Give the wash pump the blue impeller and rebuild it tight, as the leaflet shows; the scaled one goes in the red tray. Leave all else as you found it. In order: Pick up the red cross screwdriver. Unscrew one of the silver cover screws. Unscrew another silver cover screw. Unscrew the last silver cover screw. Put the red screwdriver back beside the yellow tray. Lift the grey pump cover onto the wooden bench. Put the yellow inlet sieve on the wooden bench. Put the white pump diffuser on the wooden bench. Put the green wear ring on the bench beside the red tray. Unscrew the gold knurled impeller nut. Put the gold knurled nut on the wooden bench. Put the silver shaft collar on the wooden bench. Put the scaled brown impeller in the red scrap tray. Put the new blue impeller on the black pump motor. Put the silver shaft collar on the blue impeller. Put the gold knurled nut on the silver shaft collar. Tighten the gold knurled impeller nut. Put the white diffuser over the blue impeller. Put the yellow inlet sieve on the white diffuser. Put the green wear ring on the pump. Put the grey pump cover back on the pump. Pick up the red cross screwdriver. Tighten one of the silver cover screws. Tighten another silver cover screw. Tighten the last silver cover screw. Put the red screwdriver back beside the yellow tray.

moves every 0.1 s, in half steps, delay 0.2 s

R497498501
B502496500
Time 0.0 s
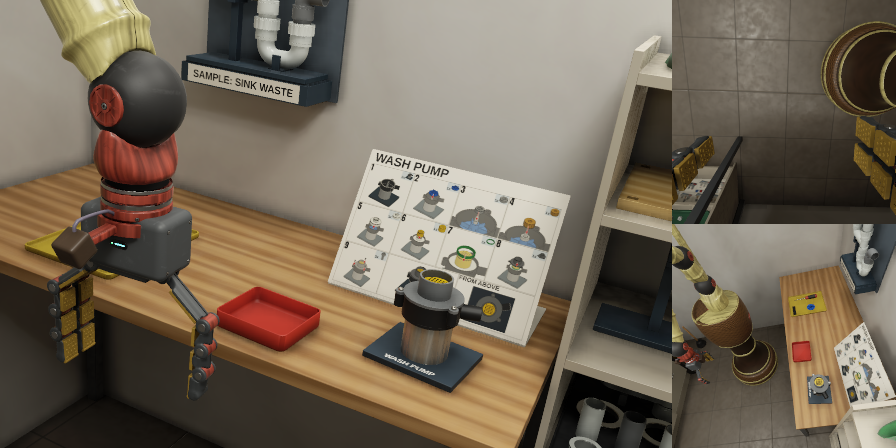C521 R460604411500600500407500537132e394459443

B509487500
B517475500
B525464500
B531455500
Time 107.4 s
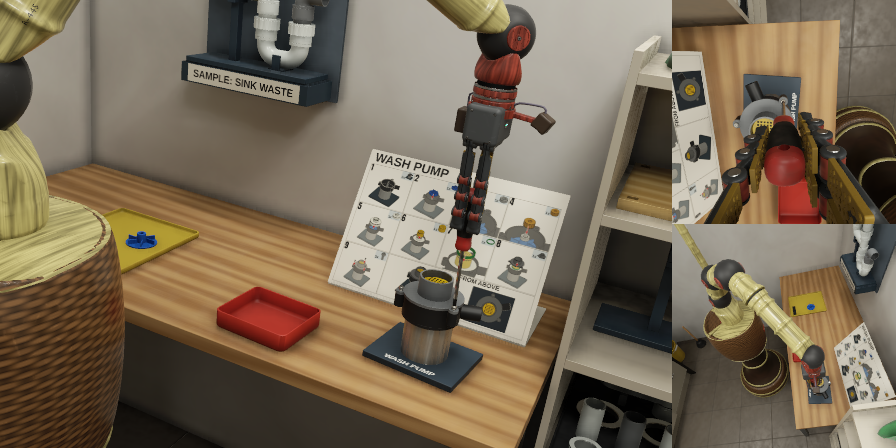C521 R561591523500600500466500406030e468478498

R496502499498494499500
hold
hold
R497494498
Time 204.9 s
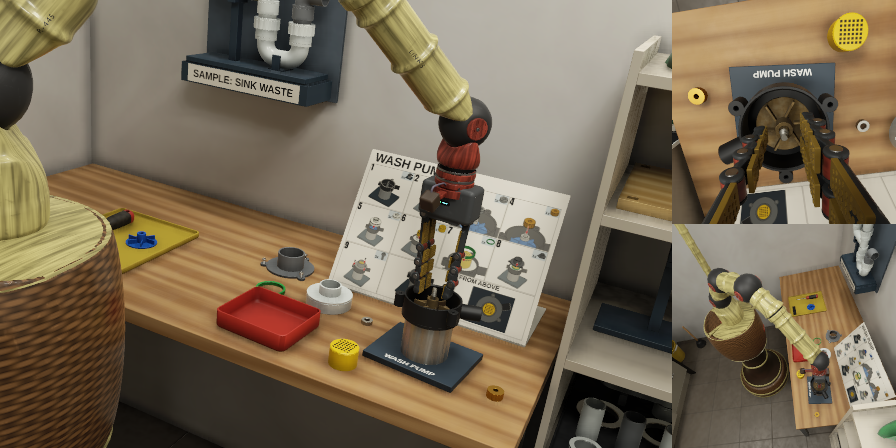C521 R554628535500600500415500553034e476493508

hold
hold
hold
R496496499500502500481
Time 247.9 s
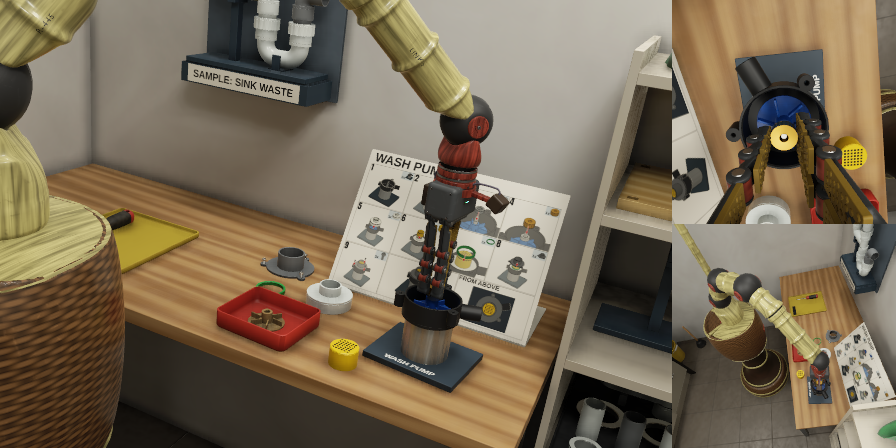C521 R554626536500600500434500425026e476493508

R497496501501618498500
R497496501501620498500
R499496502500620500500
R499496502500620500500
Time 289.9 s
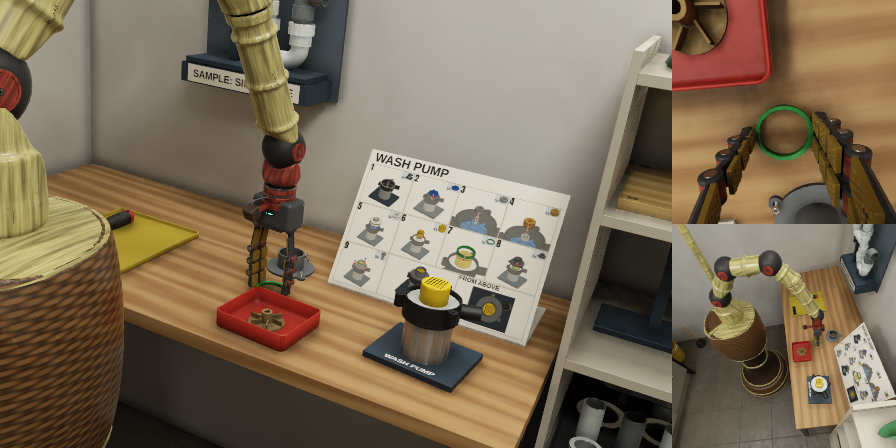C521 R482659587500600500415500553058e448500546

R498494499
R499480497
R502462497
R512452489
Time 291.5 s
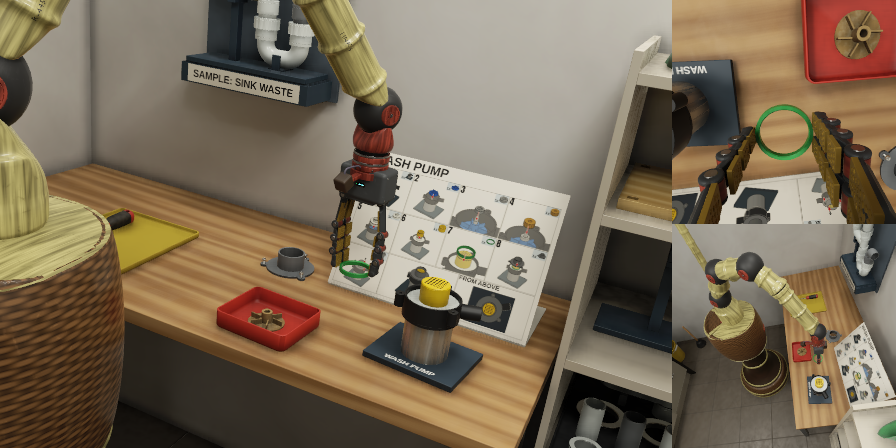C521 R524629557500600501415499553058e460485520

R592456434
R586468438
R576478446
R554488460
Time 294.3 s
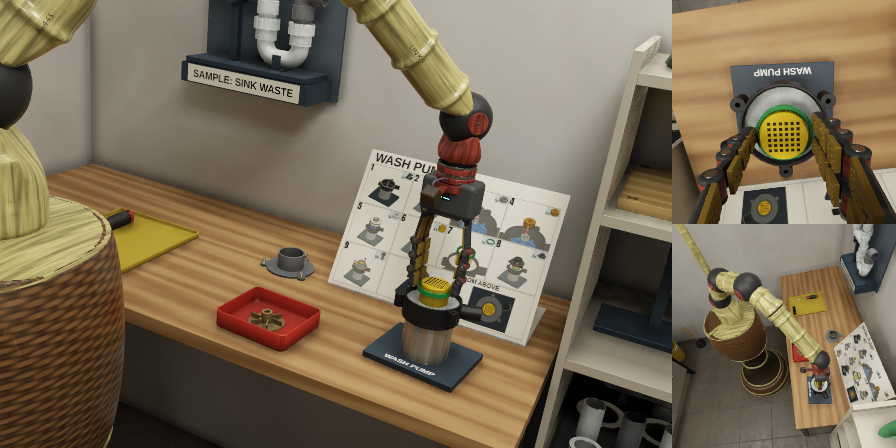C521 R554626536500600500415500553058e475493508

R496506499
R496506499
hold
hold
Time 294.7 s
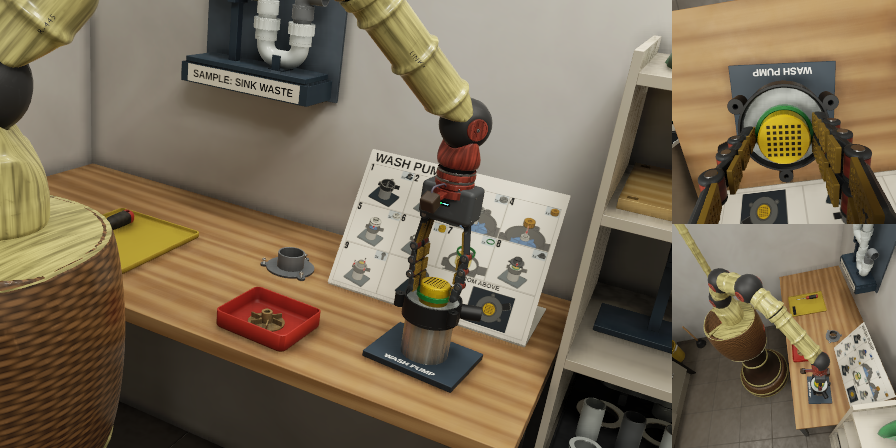C521 R554628536500600500415500553058e476494508

hold
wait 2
R497496498501500498512
hold
hold
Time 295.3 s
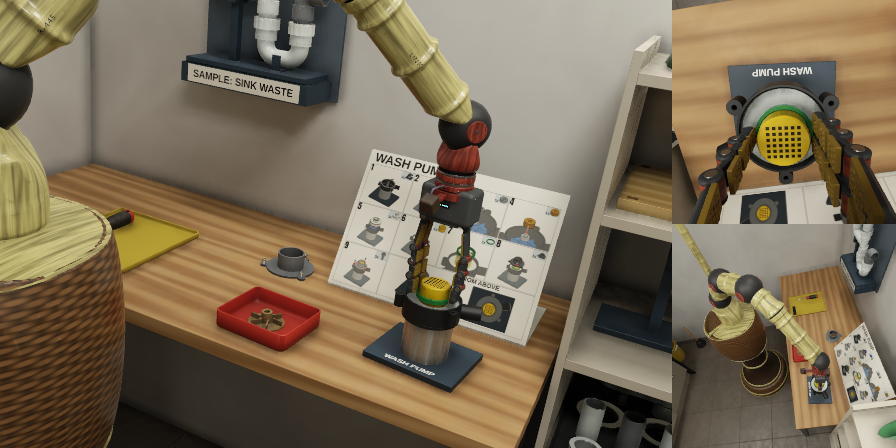C521 R554628536500600500415500553058e476494508

hold
hold
hold
R498496499
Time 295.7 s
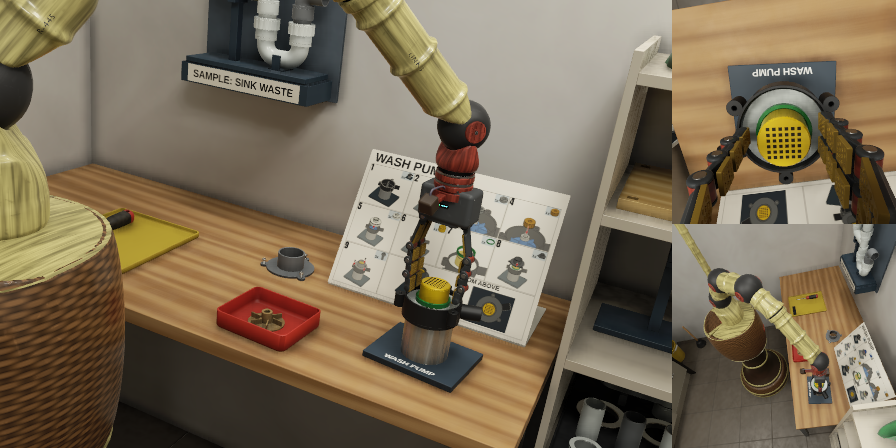C521 R554628536500600500415500553070e476494508

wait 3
R497480501500500500503
R497462501
R497446501
R492446502
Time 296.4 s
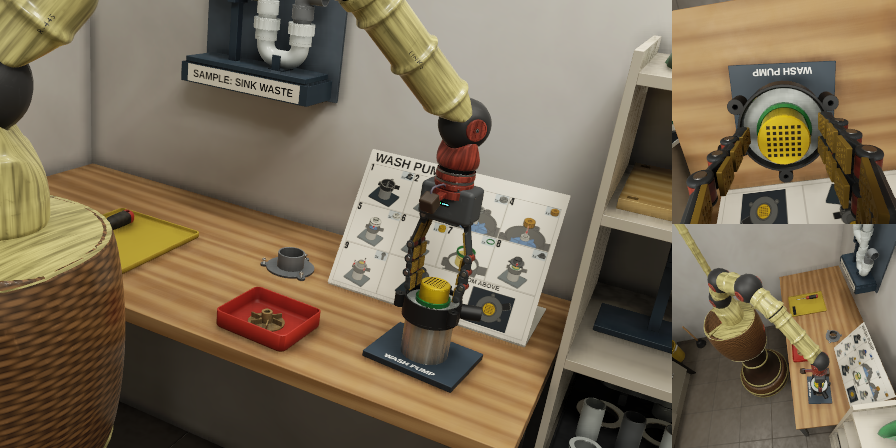C521 R554627536500600500415500553070e476494508

R481452516
R468464536
R449480560
R434490578
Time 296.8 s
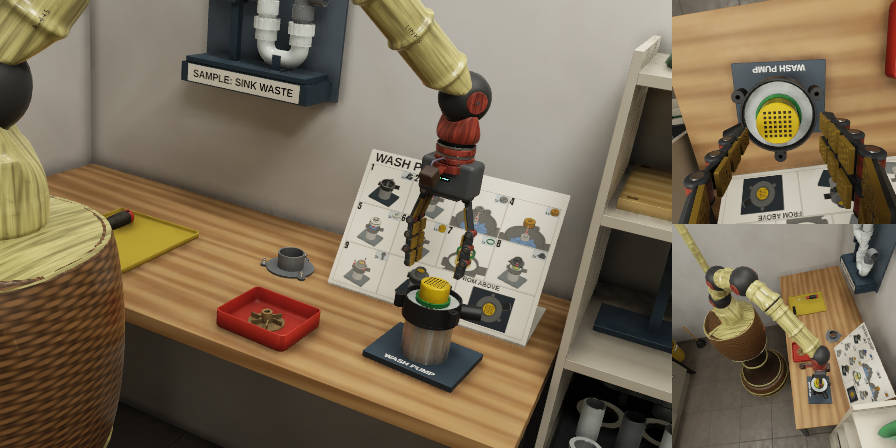C521 R552617538500600500415500553073e472487508

R421498589
R419500592
R419506592
R422512592
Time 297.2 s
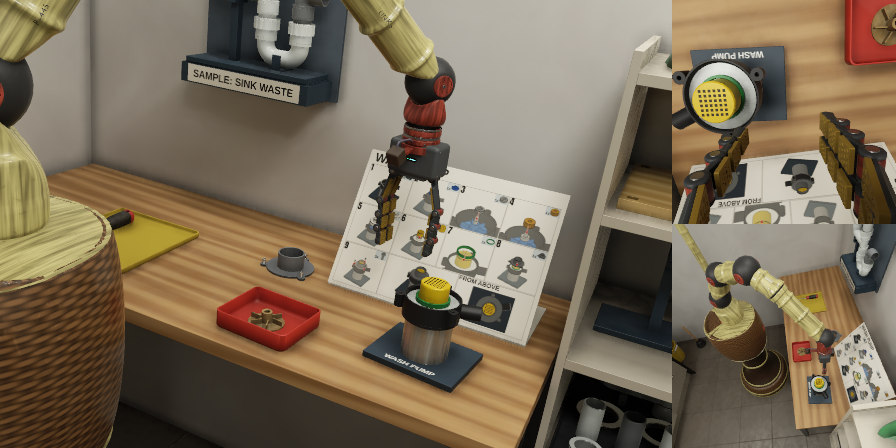C521 R539616555501600500415501553073e465483515

R422522592
R423530590
R423538587
R425542587
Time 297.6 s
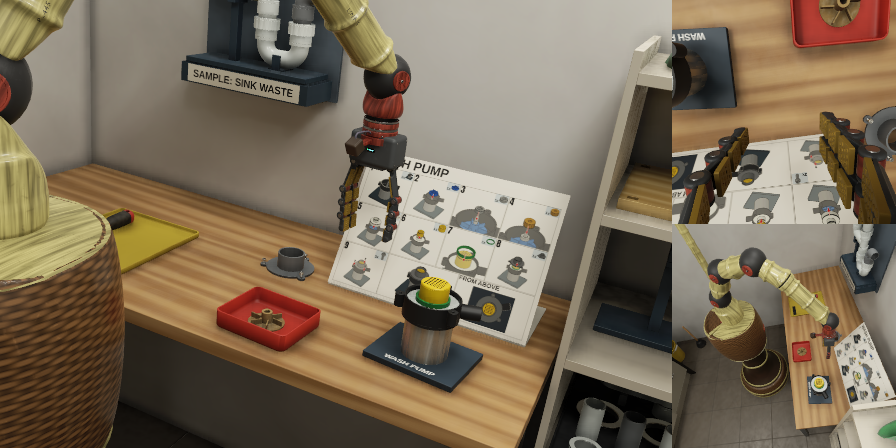C521 R523620575500600500415501553073e458483525

R426548585
R428550584
R428550584
R429550582
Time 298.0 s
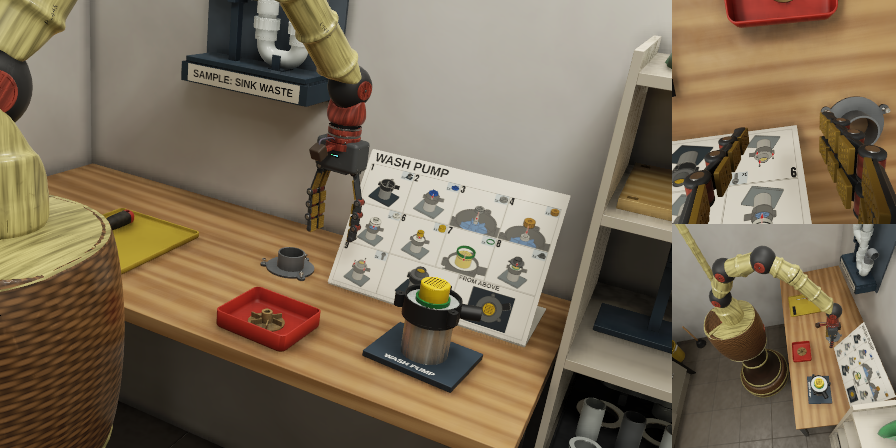C521 R508630594500600499415500553073e453489537

R434546574
R444538563
R460526548
R472516529
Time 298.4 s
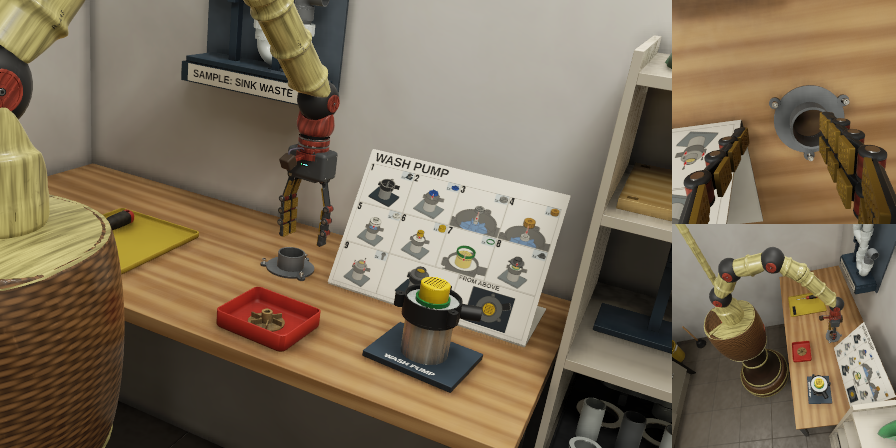C521 R494640611500600499415500553073e448498549

R486506513
hold
hold
R499496497500500500500
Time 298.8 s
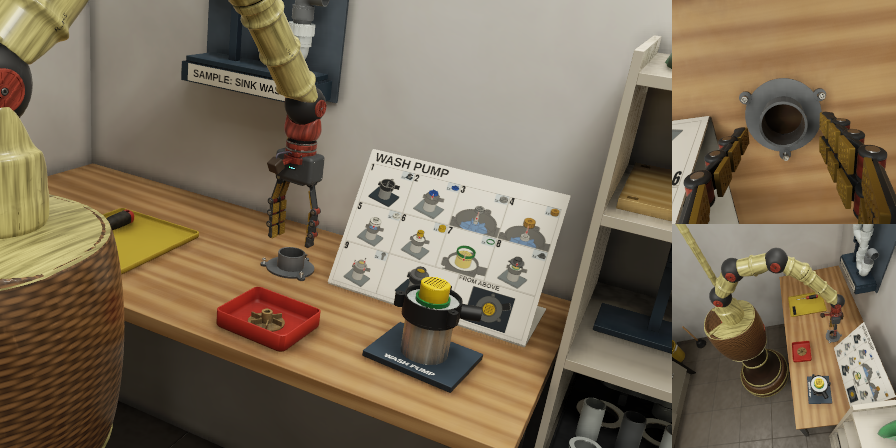C521 R490644617500600500415500553073e445502554

hold
R498502499
R498514499
R498528499
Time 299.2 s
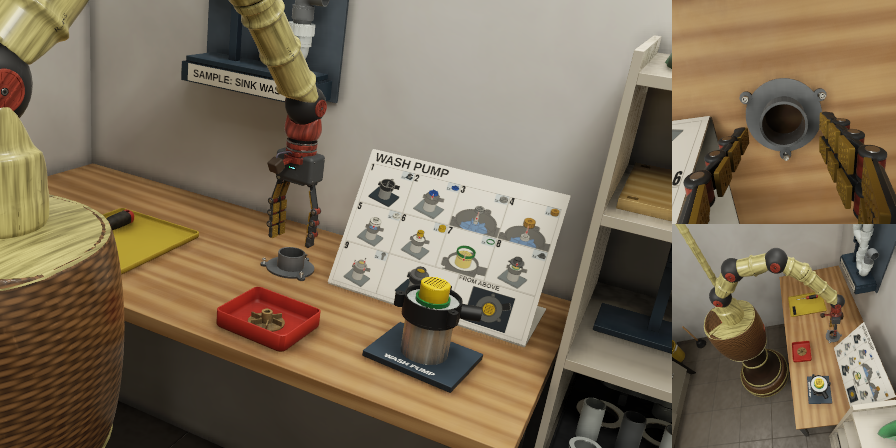C521 R490644617500600500415500553073e445502554

R499536497
R499534497
R499526497
R498516499
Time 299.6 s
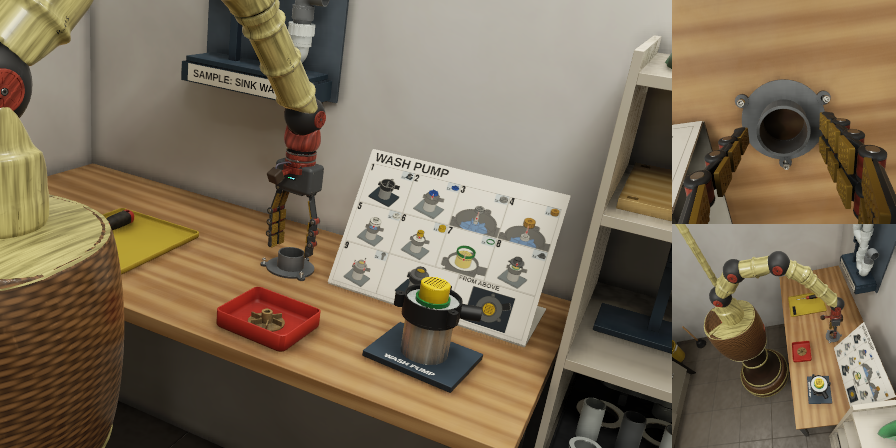C521 R490651617500600500415500553073e446506556

hold
hold
hold
hold
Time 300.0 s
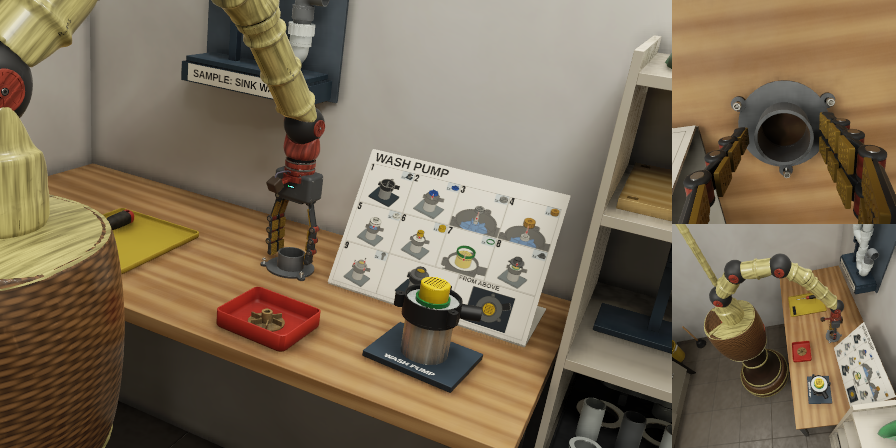C521 R490654617500600500415500553073e447509557

R497496498500500500480
hold
hold
hold
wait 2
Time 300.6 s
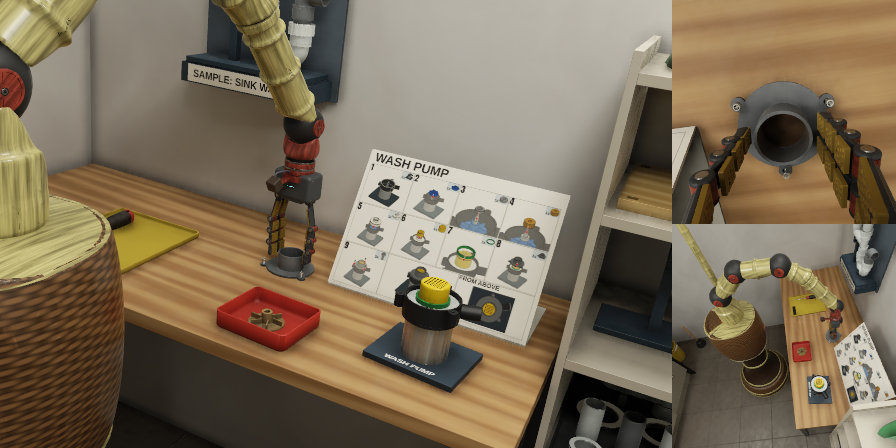C521 R490654617500600500415500553065e447509557

hold
hold
R499488497500500500496
R499470497
R498452492
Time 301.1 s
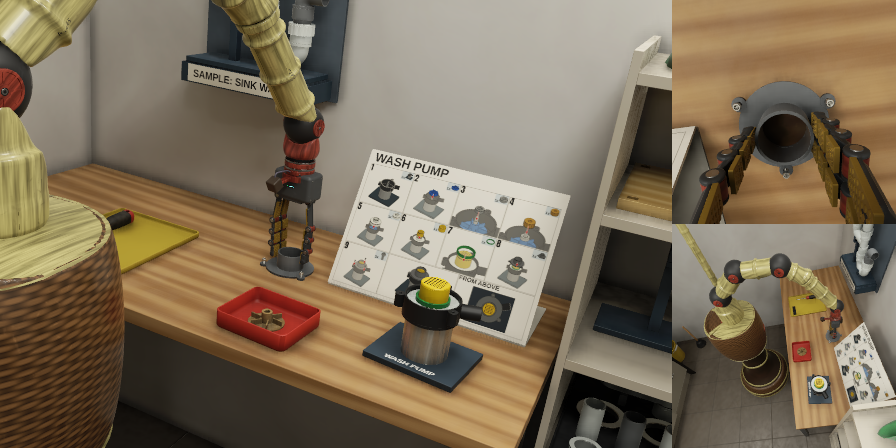C521 R490654617500600500415500553056e447509557

R496444481
R491448453
R489456422
R486462393
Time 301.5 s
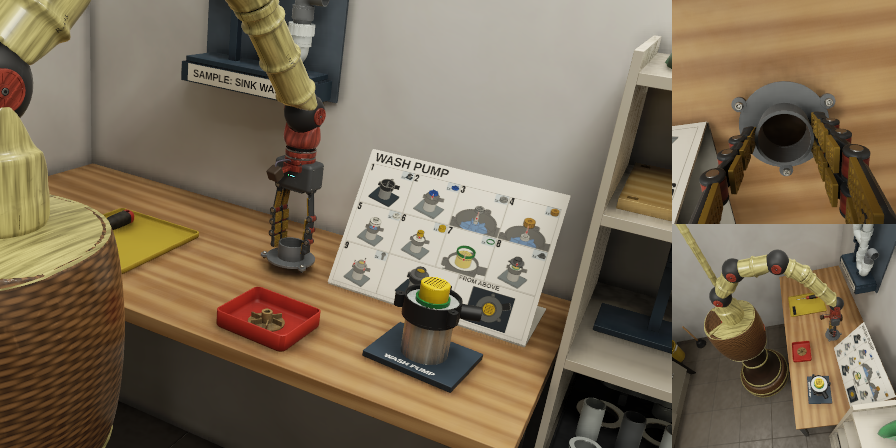C521 R489646615500600500415500553056e446502554

R485462378
R494458375
R509454375
R529452381
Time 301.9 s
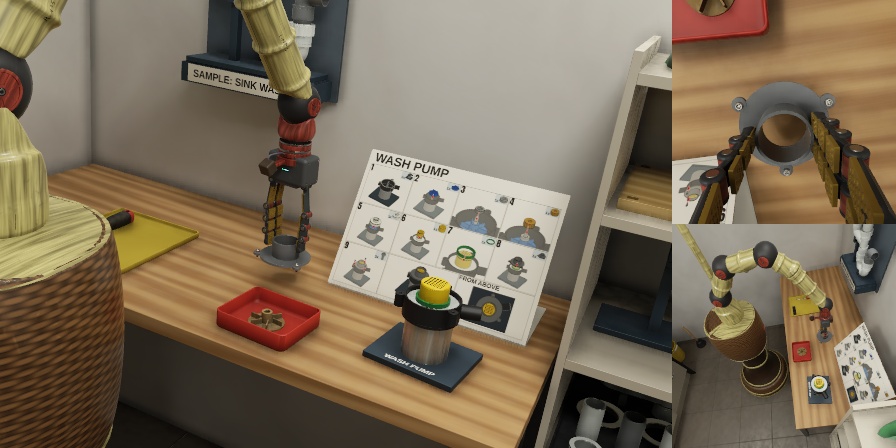C521 R487639595500600501415500553056e444488542

R547450389
R564450396
R578448405
R589448413
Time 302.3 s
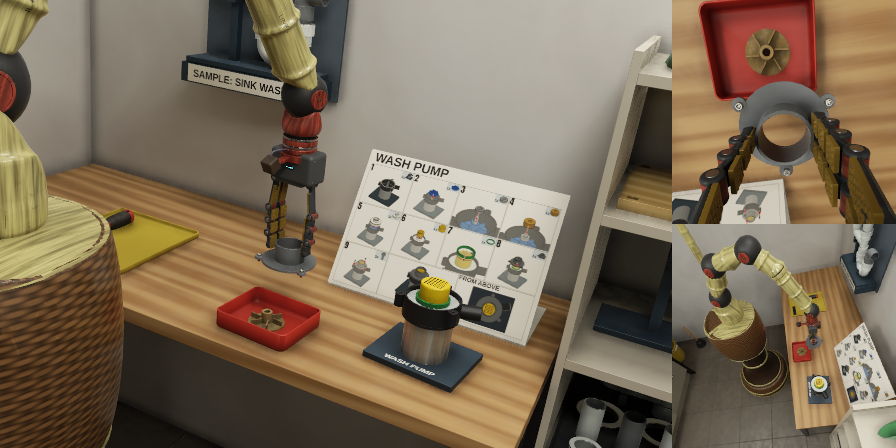C521 R492629570500600501415500553056e444477526

R595450419
R603454425
R609460434
R618466445
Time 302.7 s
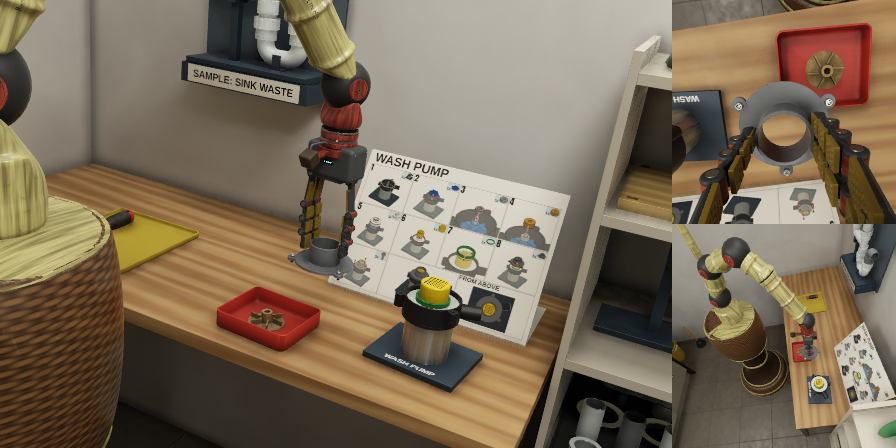C521 R509620551500600501415499553056e449473514

R623476456
R622482468
R614488479
R591492488
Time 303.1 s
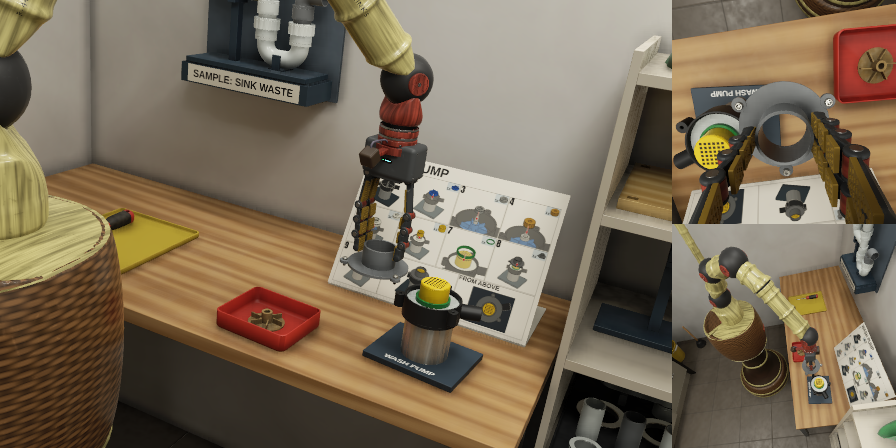C521 R533613539499600500415499553056e460476507

R563494493
R534494497
R511494498
hold
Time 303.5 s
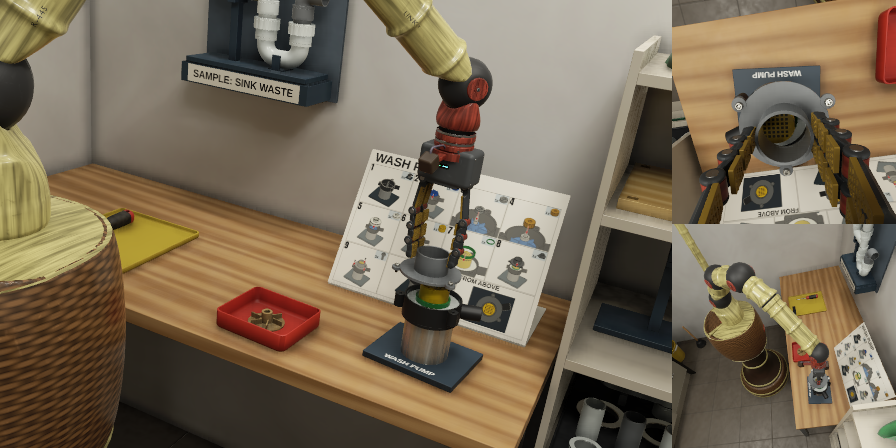C521 R552612536499600500415499553056e470484506

hold
hold
hold
R498498499
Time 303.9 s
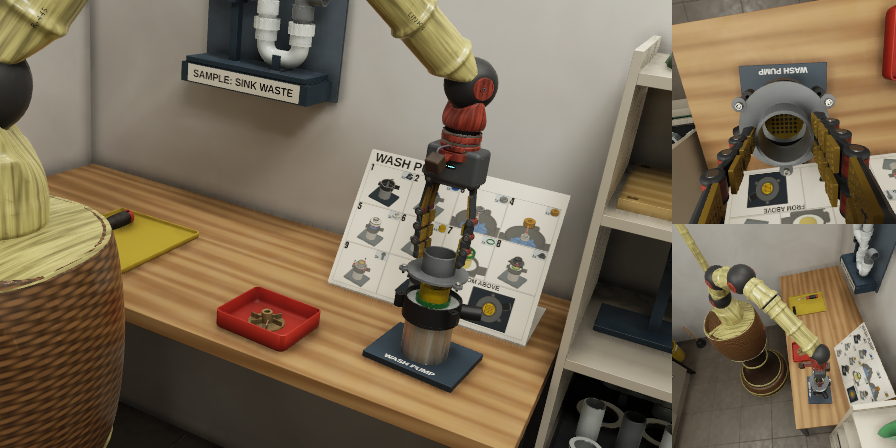C521 R554612536500600500415500553056e471485506

R498502499
R497506501
R497508501
R496508499
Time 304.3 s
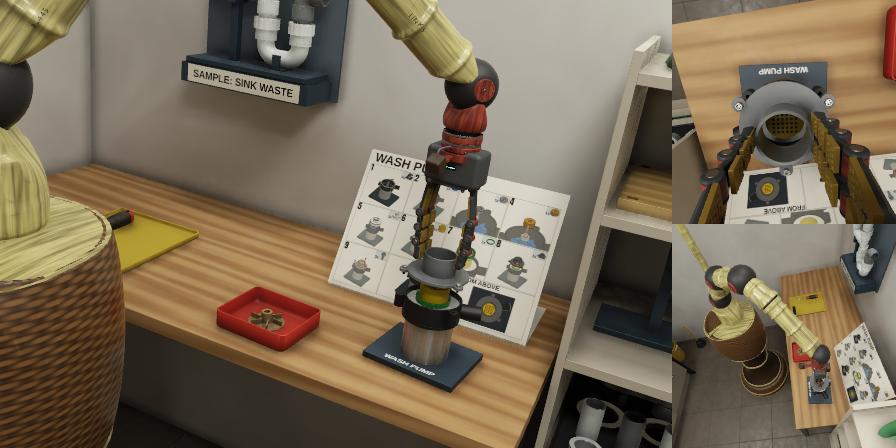C521 R554613536500600500415500553056e471485506

R497508498
R497508498
R498506499
R498508499
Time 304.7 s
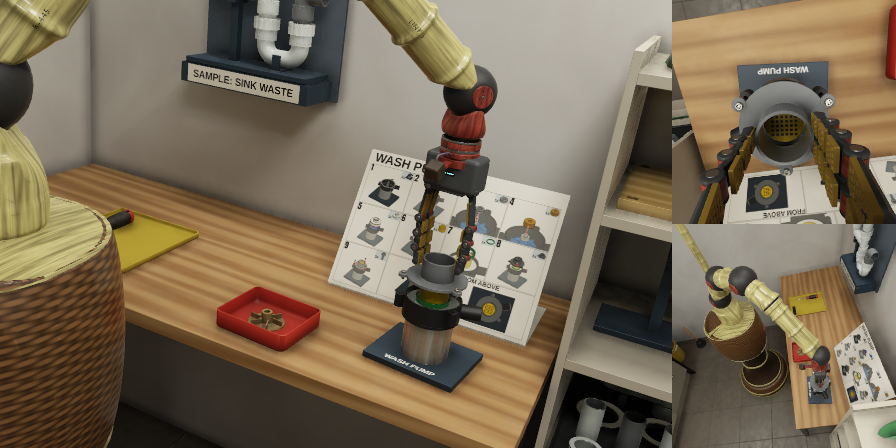C521 R554615536500600500415500553056e472487507

R498508499
R497508498
R497506498
R497506498
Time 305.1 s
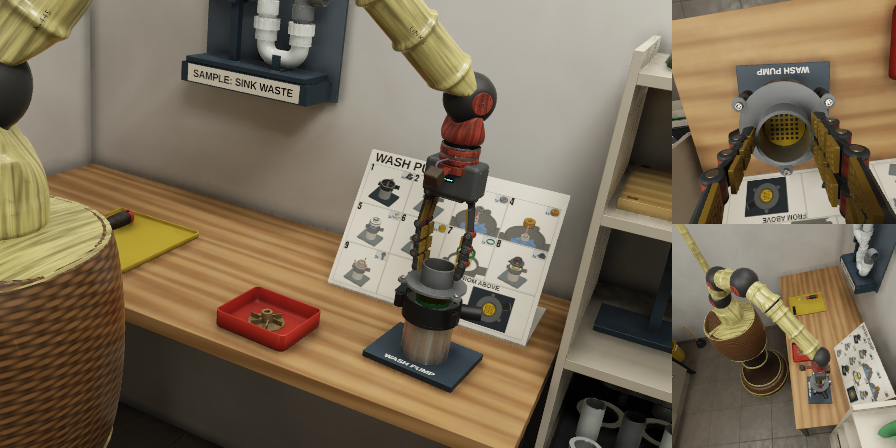C521 R554618536500600500415500553056e473488507

R497506498
R498502499
hold
R498496499
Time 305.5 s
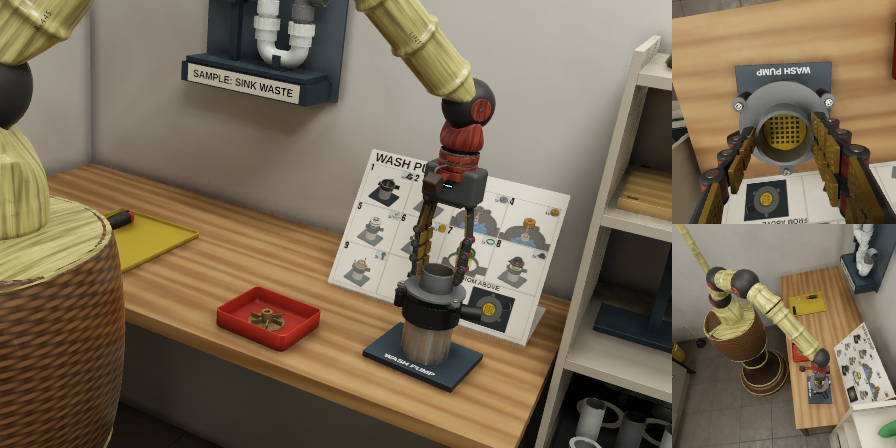C521 R554620536500600500415500553056e474489507

R497496498
hold
hold
hold
R496496499
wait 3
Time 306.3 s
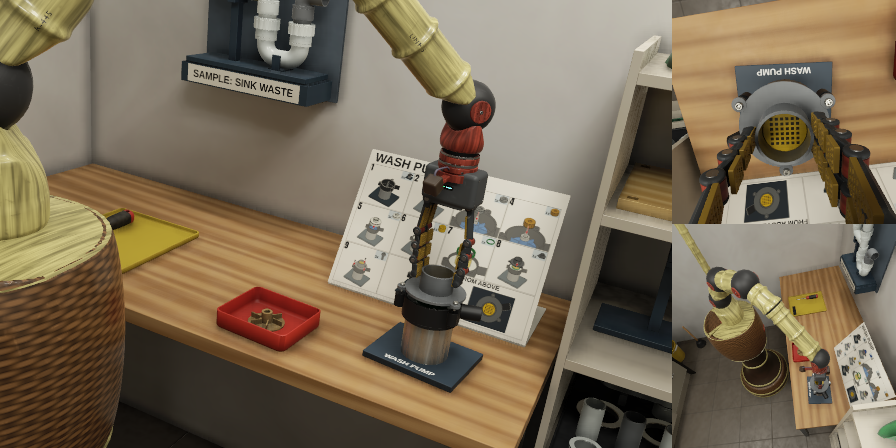C521 R555621536500600500415500553056e474490507

hold
R497498498
hold
R497500498
hold
R498500499
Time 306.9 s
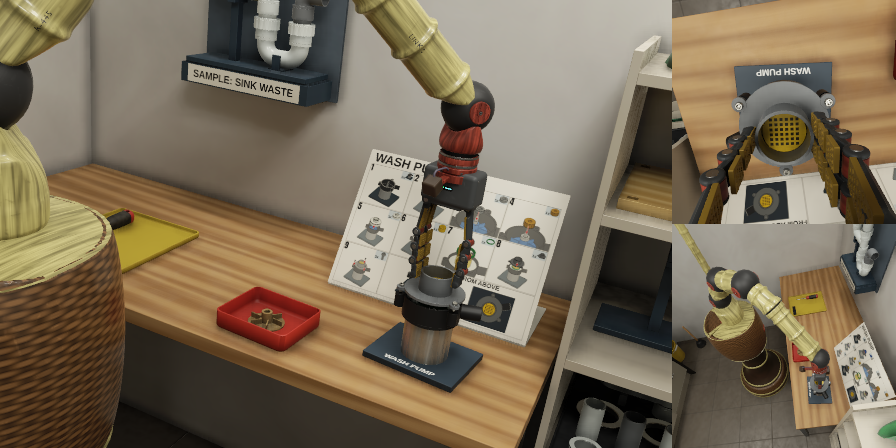C521 R554621535500600500415500553056e474490507

hold
hold
hold
R496496499
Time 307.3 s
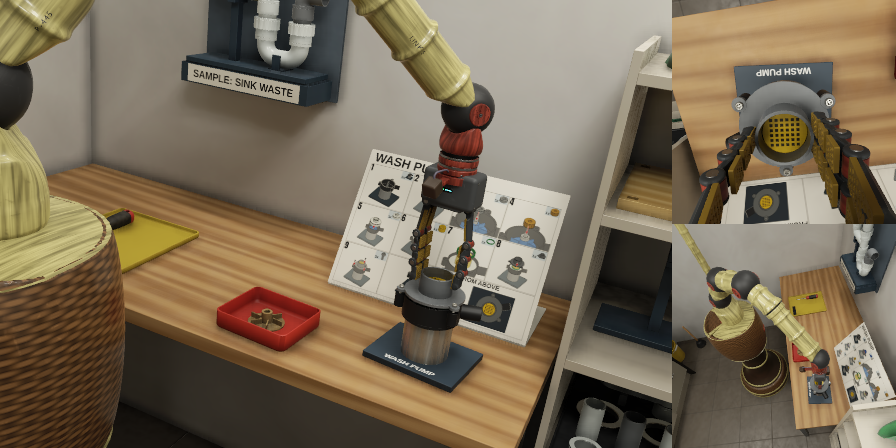C521 R554622535500600500415500553056e474490507

R496500499
R498504499
R498506499
R498504499
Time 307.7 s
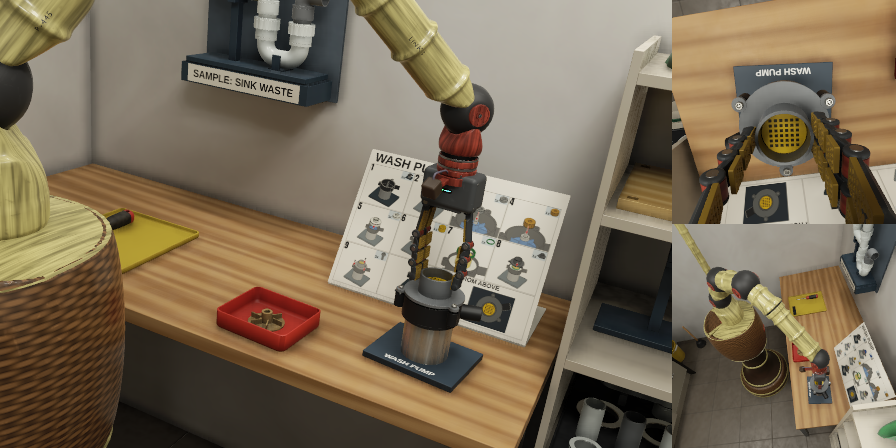C521 R554622535500600500415500553056e474490507

hold
hold
R498496499
hold
hold
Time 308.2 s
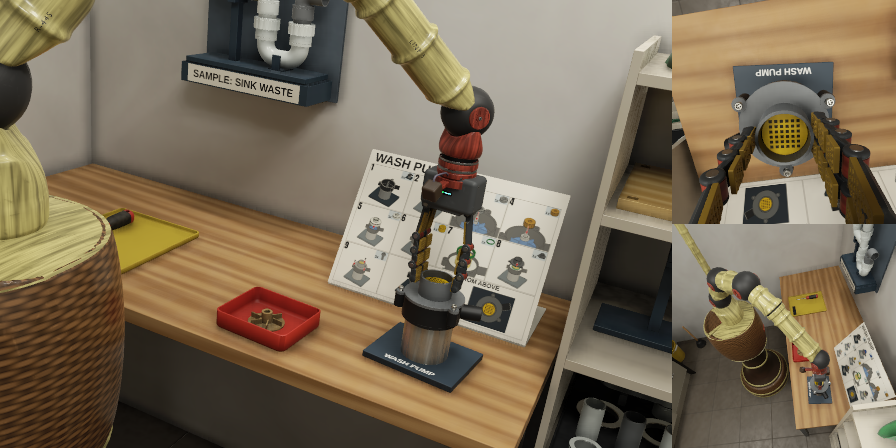C521 R554623536500600500415500553056e475491507

hold
hold
hold
hold
hold
R497496498500500500512
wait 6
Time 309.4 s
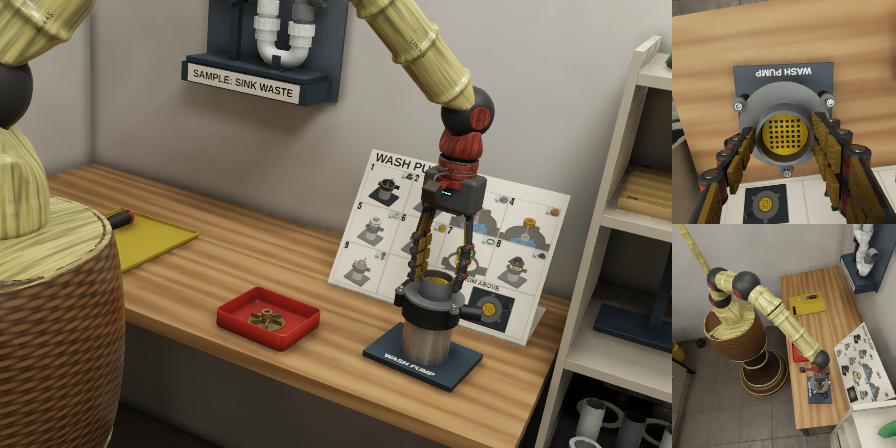C521 R554623535500600500415500553060e475491507

R497496501
hold
hold
R497494498500500500486
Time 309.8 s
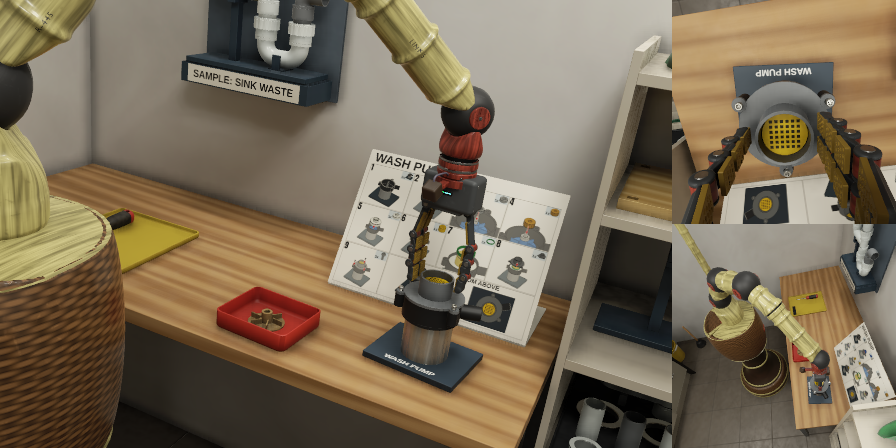C521 R554623536500600500415500553069e475491507

R497480498
R496466499
R489454505
R478454511
R453468526
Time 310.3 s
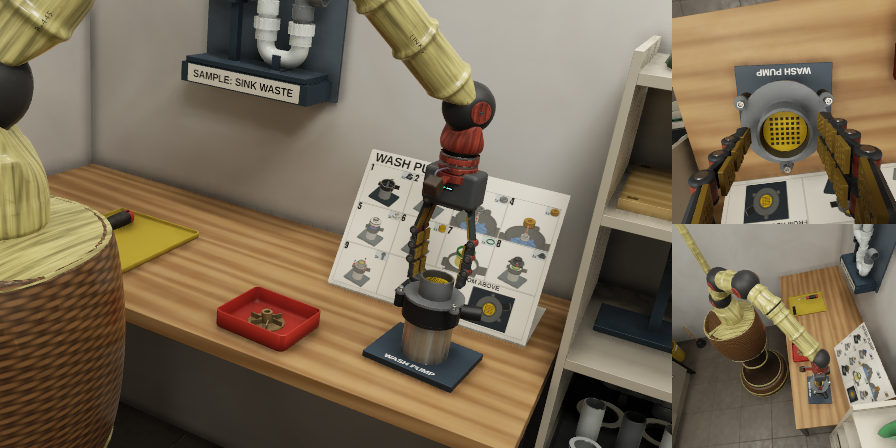C521 R554620536500600500415500553068e473489507

R427490542
R404508555500498500500
R394512563
R388514564
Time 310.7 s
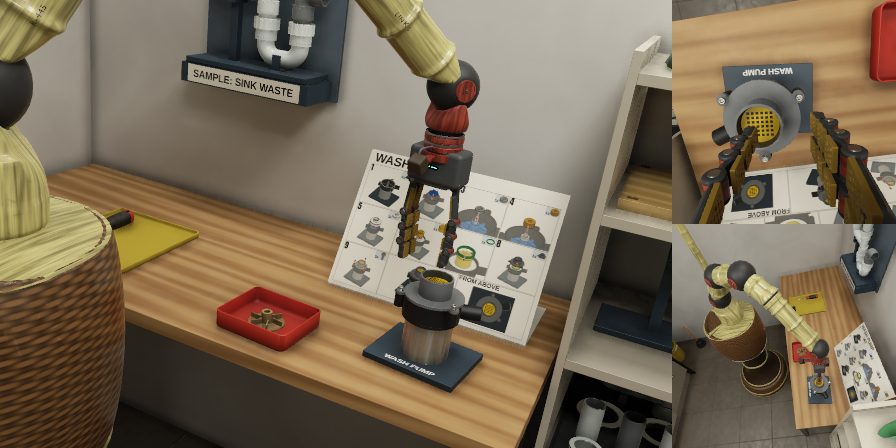C521 R546614541500600500415500553054e467483509

R390512565502498501500
R388514564
R390514565
R388514566502498501500
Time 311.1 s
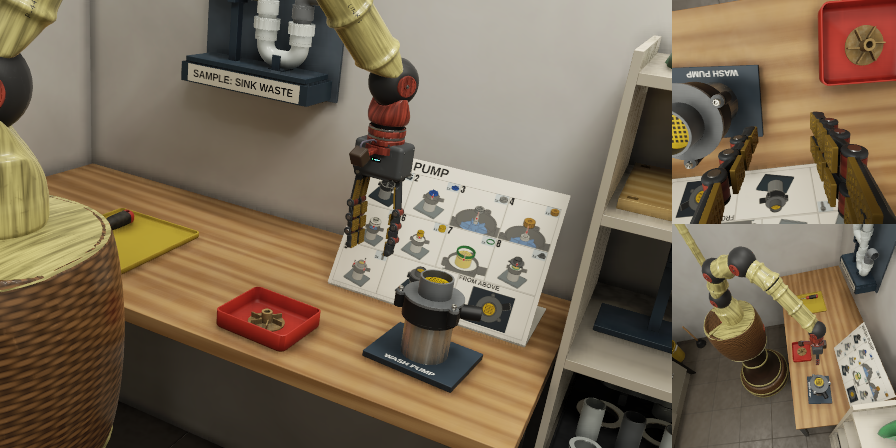C521 R524618555501600500415501552054e456478516

R388514566
R388514564
R390514565499498502500
R390514565
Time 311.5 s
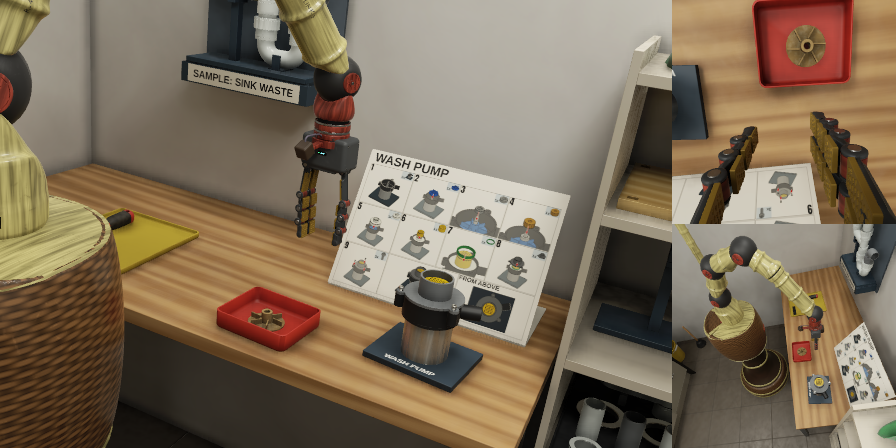C521 R501622569501600500414501551054e446475524

R388514566502498501500
R390514565502498501500
R390514565
R390514565502498501500
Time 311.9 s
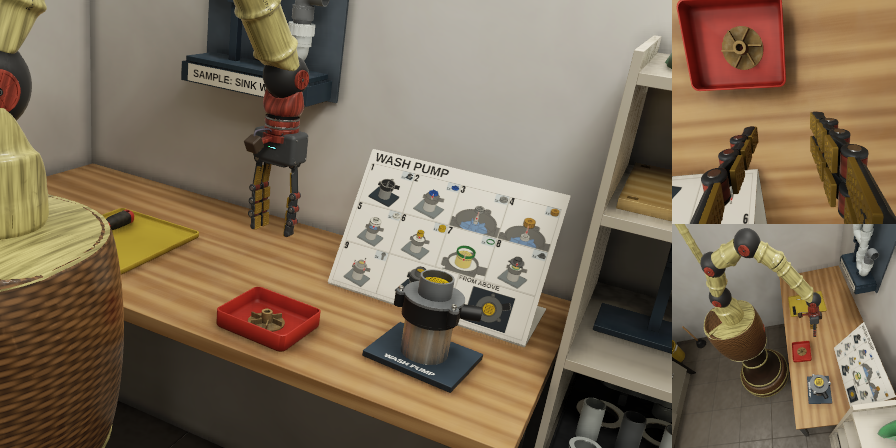C521 R478625583501600499414501550054e435475532

R388514566
R390514568503498502500
R391516566
R391516566501498503500
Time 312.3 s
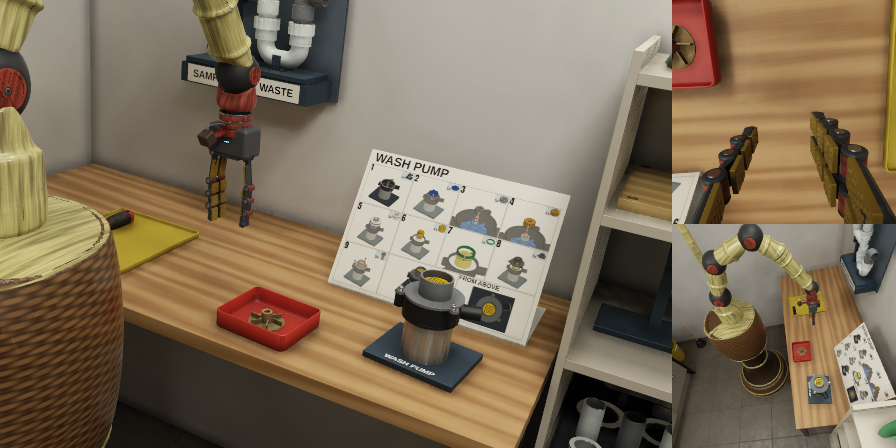C521 R455629597501600499413502549054e424476541

R391514566
R393514567502498501500
R394514565502498501500
R392514564
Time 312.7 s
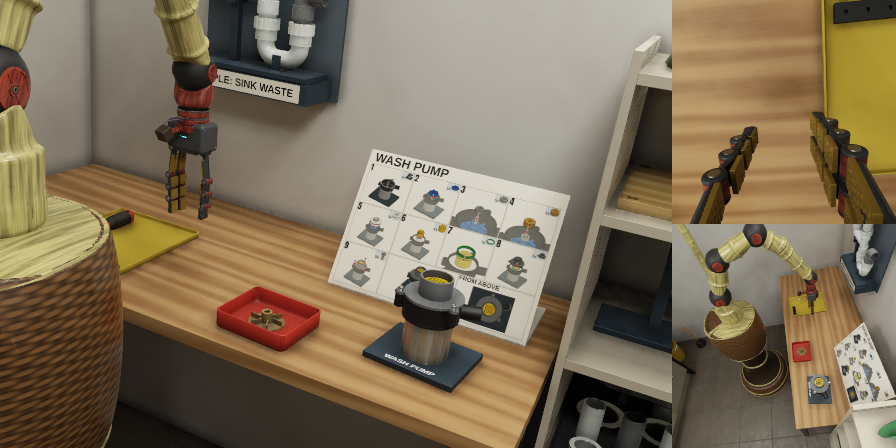C521 R433633612501600499412501548054e413481550

R393514567502498504500
R393514567
R394514565502498501500
R402512561502498501500
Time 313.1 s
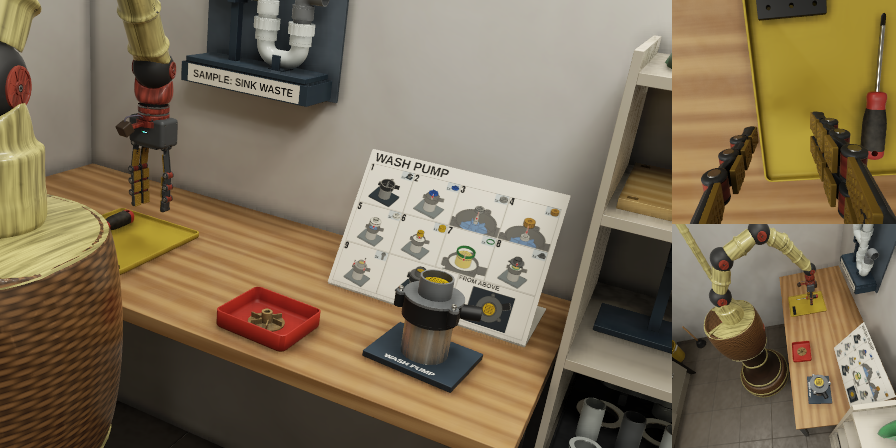C521 R410636626501600499412501547054e401487559

R415512553
R439508538
R462502523
R483498507
